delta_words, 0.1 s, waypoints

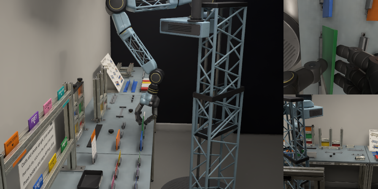R 15 740 1963, -27 96 1, -96 -27 5, 11, tips 0 -18 176, 30 17 178, 0 16 178, -30 16 178. Base. Camera 1621, 0 28 96, 100 -1 0

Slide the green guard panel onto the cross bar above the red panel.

R right 0 tipaway 0 close 5t500503500i500497500m500498500r500497500 B501500500
